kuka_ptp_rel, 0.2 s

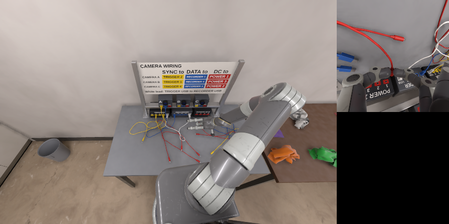R joints 57 63 21 109 -105 -18 -22, 556 -208 66, 46 31 -83, -7 95 31, 4, tips 0 -17 158, 30 126 155, 0 11 160, -30 126 156. Torso joints 926. Base. Camera 14 145 989, 61 -9 -79, -14 -99 0

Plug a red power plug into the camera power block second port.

PTP_REL {A1 1.64, A2 2.36, A3 2.19, A4 -3.09, A5 3.58, A6 3.06, A7 1.30}
GRIP(0.0)
SET_torso({t1 -1.5})
